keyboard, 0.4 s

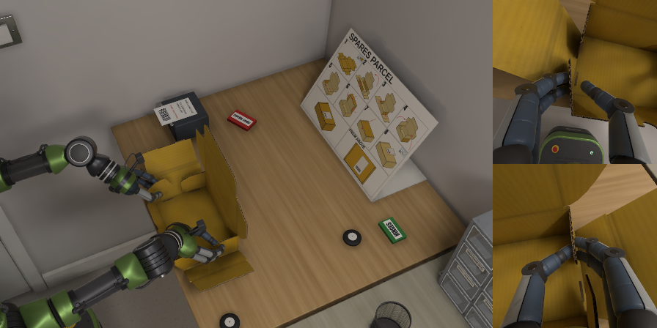R -78 1312 778, 69 68 23, 32 0 -95, 0, tips 0 -8 144, 12 6 146, -12 6 146. L -252 1299 952, 59 76 28, 49 -6 -87, 17, tips 0 17 145, 12 -17 147, -12 -17 147. Base. Camera 2121, 0 78 63, 100 0 0

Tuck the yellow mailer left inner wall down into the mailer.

L> d2 s2 i1 e2 x14 thumb 0 -6 0 index 0 5 0 middle 0 6 0
